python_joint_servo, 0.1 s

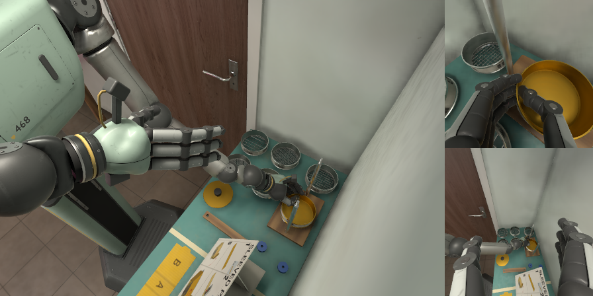R joints 73 49 -42 134 -62 -2 -171, 471 0 648, 35 82 -45, 93 -33 13, 126, tips 0 -75 145, 23 74 147, 0 74 147, -23 74 147. L joints 21 -4 -9 48 25 -24 95, 705 245 55, 68 27 -68, 29 -95 -8, 0, tips 0 6 144, 23 -4 145, 0 -9 146, -23 -6 146. Torso joints 925. Base. Camera 657 -240 988, -25 53 -81, 94 35 -6
right.servo_j([1.270, 0.854, -0.732, 2.341, -1.078, -0.029, -2.986])
right.gripper.move(0.126)
right.move_thumb(0.000, -0.075, 0.145)
right.move_index(0.023, 0.074, 0.147)
right.move_middle(0.000, 0.074, 0.147)
right.move_ring(-0.023, 0.074, 0.147)
left.servo_j([0.371, -0.068, -0.158, 0.832, 0.433, -0.425, 1.664])
left.gripper.move(0.000)
left.move_thumb(0.000, 0.006, 0.144)
left.move_index(0.023, -0.004, 0.145)
left.move_middle(0.000, -0.009, 0.146)
left.move_ring(-0.023, -0.006, 0.146)
torso.move(0.925)
base.move(0.000, 0.000, 0.000)

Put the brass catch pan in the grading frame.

left.servo_j([0.383, -0.070, -0.167, 0.811, 0.449, -0.423, 1.655])
left.move_thumb(0.000, -0.013, 0.133)
left.move_index(0.023, 0.001, 0.143)
left.move_middle(0.000, 0.004, 0.140)
left.move_ring(-0.023, 0.006, 0.141)
